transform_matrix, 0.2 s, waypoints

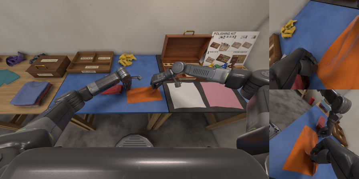R 469 -153 80, 7 0 -100, 6 100 0, 0, tips 16 41 125, 21 54 126, 2 49 126, -13 47 122, -28 49 109. L 501 46 20, -26 2 -97, -96 12 26, 0, tips 17 -43 122, 21 -57 124, 4 -51 126, -13 -50 121, -28 -52 109. Base. Head 0 54. Camera 68 -1 623, 58 0 -82, 0 -100 0
right matrix: -0.996 0.057 0.073 0.469 0.057 0.998 -0.004 -0.153 -0.073 0.000 -0.997 0.080; gripper: 0.000; thumb: 0.016 0.041 0.125; index: 0.021 0.054 0.126; middle: 0.002 0.049 0.126; ring: -0.013 0.047 0.122; little: -0.028 0.049 0.109
left matrix: -0.122 -0.959 -0.255 0.501 -0.992 0.120 0.023 0.046 0.008 0.256 -0.967 0.020; gripper: 0.000; thumb: 0.017 -0.043 0.122; index: 0.021 -0.057 0.124; middle: 0.004 -0.051 0.126; ring: -0.013 -0.050 0.121; little: -0.028 -0.052 0.109
base: 0.000 0.000 0.000
head: 0.000 0.951

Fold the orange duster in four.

right matrix: -0.996 0.013 0.090 0.449 0.013 1.000 0.000 -0.152 -0.090 0.001 -0.996 0.071; gripper: 0.001; thumb: 0.018 0.064 0.115; index: 0.020 0.041 0.121; middle: 0.004 0.042 0.122
left matrix: -0.123 -0.959 -0.255 0.501 -0.992 0.121 0.023 0.045 0.008 0.256 -0.967 0.020; thumb: 0.017 -0.057 0.116; index: 0.020 -0.051 0.122; middle: 0.005 -0.045 0.123
